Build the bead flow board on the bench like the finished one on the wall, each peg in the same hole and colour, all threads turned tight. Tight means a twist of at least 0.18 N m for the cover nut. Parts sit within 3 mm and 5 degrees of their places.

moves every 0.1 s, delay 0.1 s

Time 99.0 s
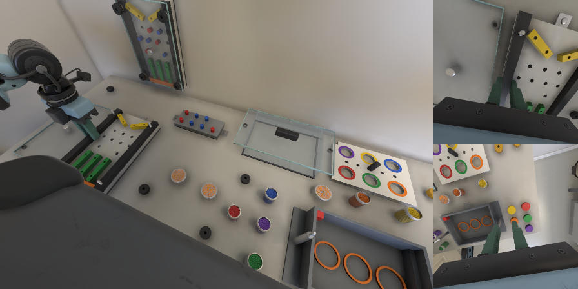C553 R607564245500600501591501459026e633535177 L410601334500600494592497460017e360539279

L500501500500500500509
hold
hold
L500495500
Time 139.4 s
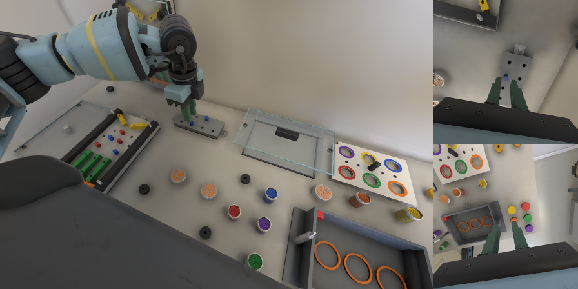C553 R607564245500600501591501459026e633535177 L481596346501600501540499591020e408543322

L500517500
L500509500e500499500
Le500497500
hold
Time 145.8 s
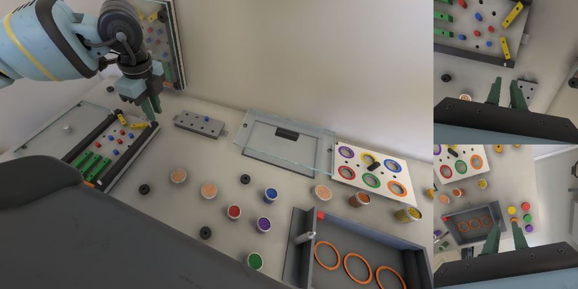C553 R607564245500600501591500459026e633535177 L460587341500600501540499592020e388542311

L551501516
L551501516
L548502515
L540506513
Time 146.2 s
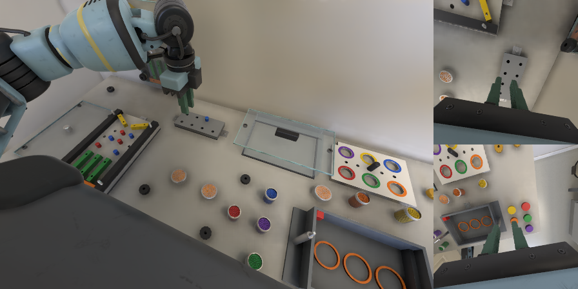C553 R607564245500600501591500459026e633535177 L482587348500600500540500592020e408542322

L529511510
L515515505
L504514502
hold
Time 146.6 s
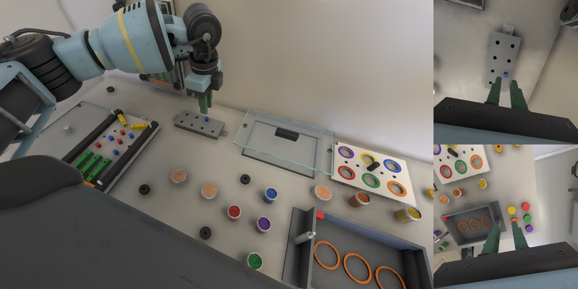C553 R607564245500600501591501459026e633535177 L493592351500600500540500592020e421544325

L499502500
hold
hold
L500511500
L500521499500501500500
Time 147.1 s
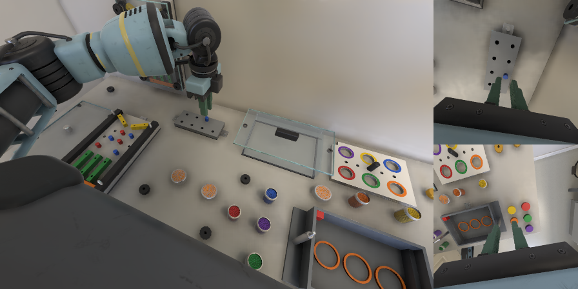C553 R607564245500600501591501459026e633535177 L493593351500600501540499592020e421545325

L500523499
L500516500
L500509501
hold
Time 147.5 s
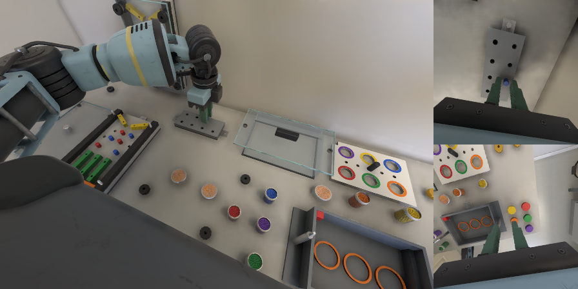C553 R607564245500600501591501459026e633535177 L493601351500600500541500591020e421549324

hold
hold
L500500499500501500487
hold
L500500500500500500500
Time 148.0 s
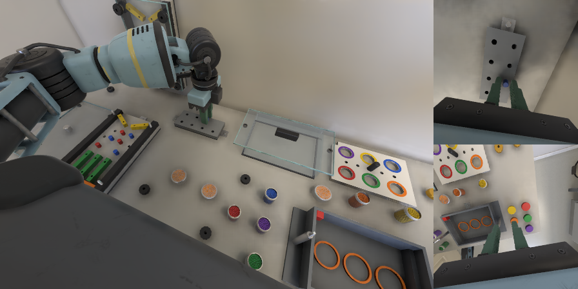C553 R607564245500600501591501459026e633535177 L493602351500600501541499591014e421549324

hold
L500494500
L500484500e499489501
L498472500
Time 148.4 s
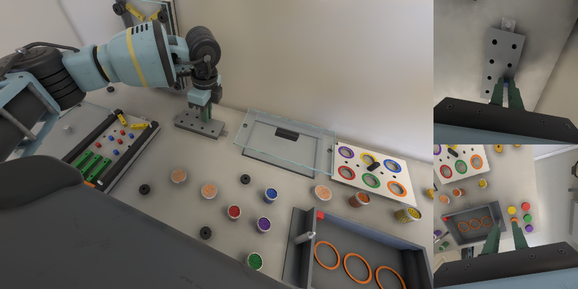C553 R607564245500600501591501459026e633535177 L493600351500600500541499591011e421549324

L493462499
L480463495
L462474491
L449487489
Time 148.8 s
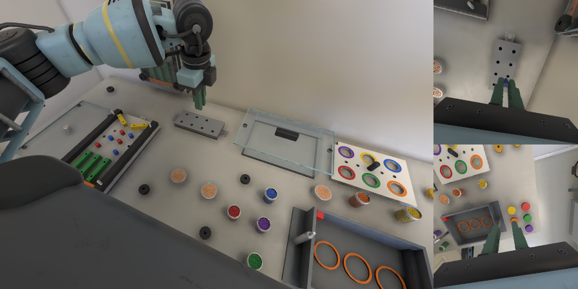C553 R607564245500600501591501459026e632535177 L489587350500600501541499591011e417542324

L445495488500499500500
L445499487
L445500487
L445500488
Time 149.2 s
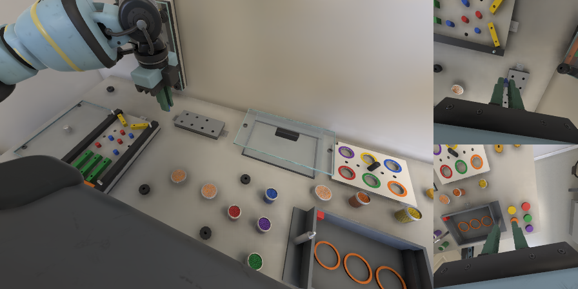C553 R607564245500600501591501459026e633535177 L463584345501600502541498591011e396541316

L444500488
L444500487
L445500487
L446502488499499500500
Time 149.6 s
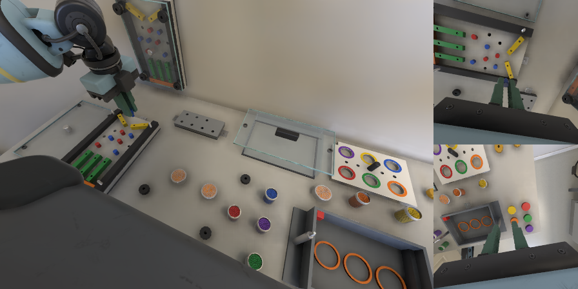C553 R607564245500600501591501459026e633535177 L439584339501600502541498591011e376541302

L446505488
L455513490
L470525493
L485529497500500501500
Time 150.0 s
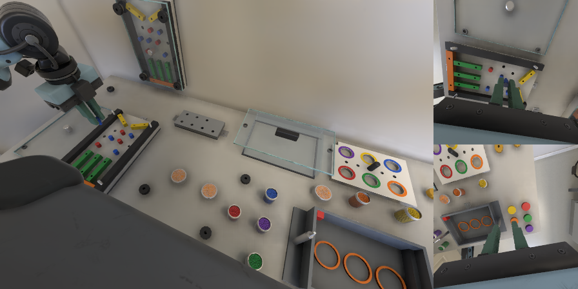C553 R607564245500600501591501459026e633535177 L420586335501600501540499592011e363539284

L495525499
L499516500
hold
hold
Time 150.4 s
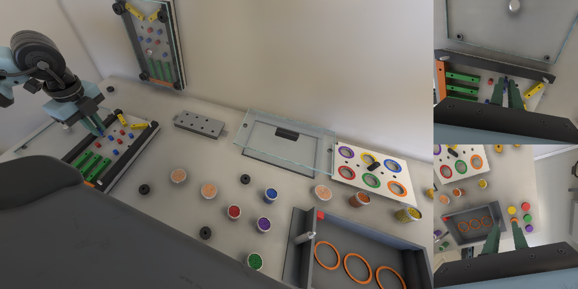C553 R607564245500600501591501459026e633535177 L416597334500600501540499592011e361539281

hold
L501501501
L501502501
L501504500
L501505500
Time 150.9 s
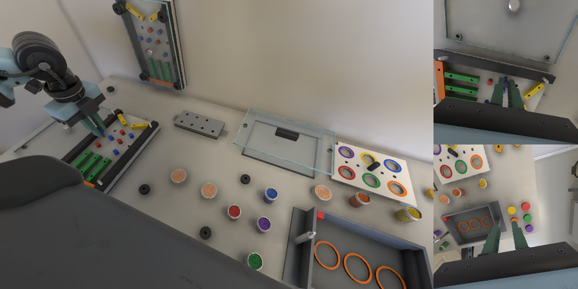C553 R607564245500600501591501459026e633535177 L416597335500600501540499592011e362539281

L500505500
L500505500
L500505500
L500506500
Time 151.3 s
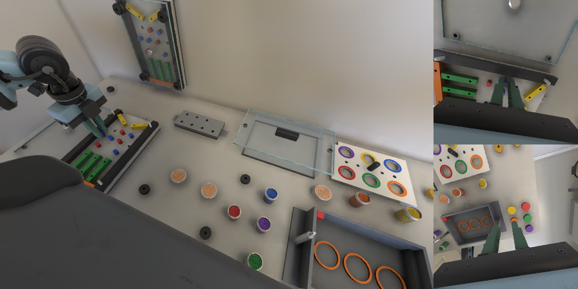C553 R607564245500600501591501459026e633535177 L417599335500600501540499592011e362539281

L500506500
L500504500
L500503500
hold
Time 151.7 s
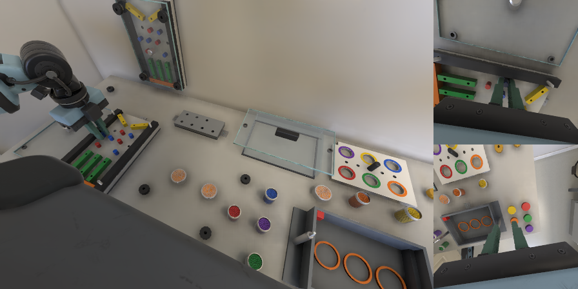C553 R607564245500600501591501459026e633535177 L417601335500600501540499592011e362540281

hold
L500500500
hold
hold
hold
L500500500500500500521
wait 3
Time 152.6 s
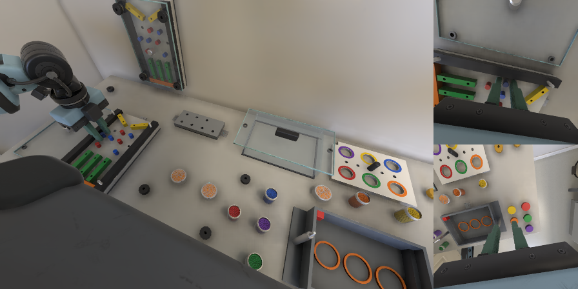C553 R607564245500600501591501459026e633535177 L417601335500600501540499592019e362540281

L500497500
L500488500
L497478501
L489469503
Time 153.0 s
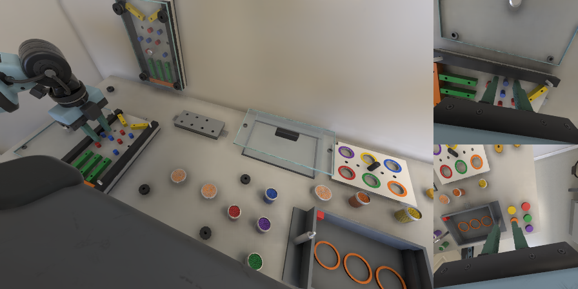C553 R607564245500600501591501459026e633535177 L417599335500600501540499592032e362539281

L477469507
L463478510
L453489513
L448497514
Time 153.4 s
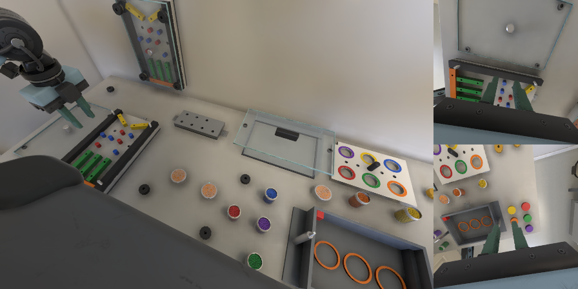C553 R607564245500600501591501459026e633535177 L410588337500600501540499592032e360538277

L451503514
L460510511
L472515508
L486517504
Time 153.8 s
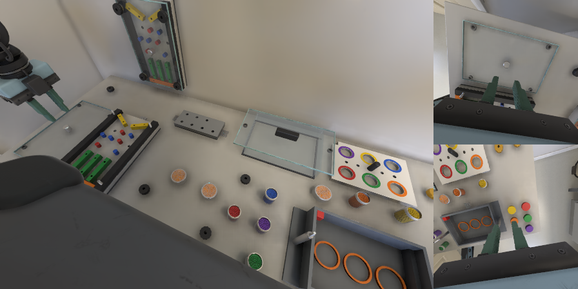C553 R607564245500600501591501459026e633535177 L387589343500600501540499592032e358536272

L496515501e499504499
L500508500
hold
hold
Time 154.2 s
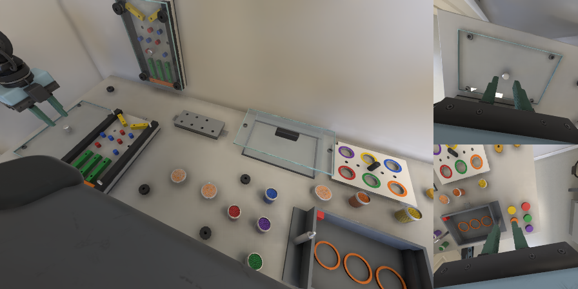C553 R607564245500600501591501459026e633535177 L384594344500600501540499592032e358537272

L500512500500501500500
L500524500500502500500
L500526500
L500520500
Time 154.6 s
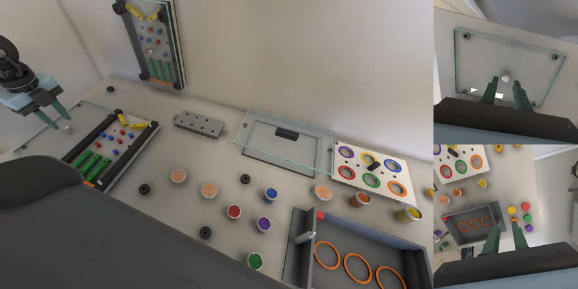C553 R607564245500600501591501459026e633535177 L384599344500600501541499591032e358537272

L500511499
hold
L500500500
hold
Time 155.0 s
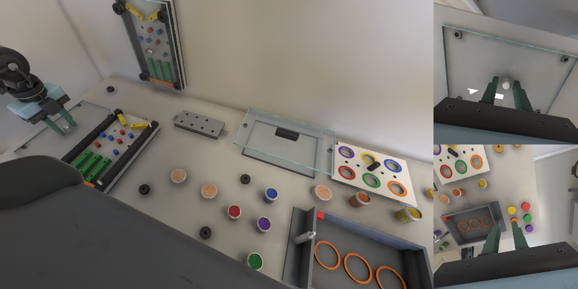C553 R607564245500600501591501459026e633535177 L384605344500600501541499591032e358537273

L500500500500500500478
hold
hold
hold
L500498500
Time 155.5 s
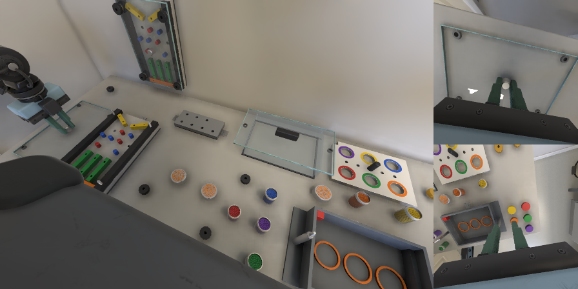C553 R607564245500600501591501459026e633535177 L384605344500600501541499591017e358537273

L500490501
L501478501
L503464499
L508456496
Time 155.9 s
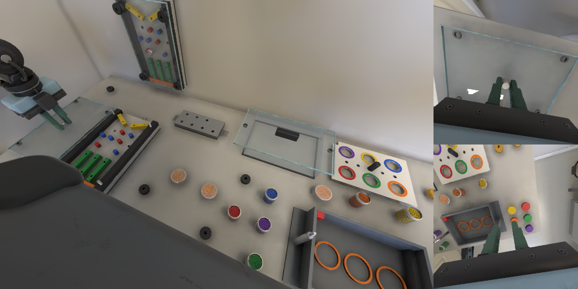C553 R607564245500600501591501459026e633535177 L384599344500600501541500591017e358537272

L523463489
L539476482
L549489478
L552496477
